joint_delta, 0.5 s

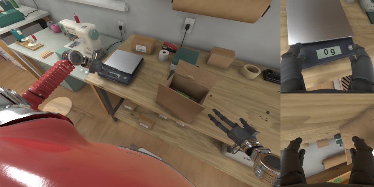R joints 53 72 -101 125 -33 -41 29, 465 -254 71, 84 30 -44, -22 95 23, 126, tips 18 -74 147, 18 74 147, -18 74 147, -18 -74 147. L joints -10 49 15 104 -112 61 -99, 483 467 77, 62 -28 -74, -19 -96 20, 126, tips 18 74 147, 18 -74 147, -18 -74 146, -18 74 147. Torso joints 552. Camera 80 32 586, 52 26 -81, 45 -89 0

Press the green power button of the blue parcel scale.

R499500500498498501502500t500500500i500500500m500500500r500500500 L523505478554453529572500m500500500 T501
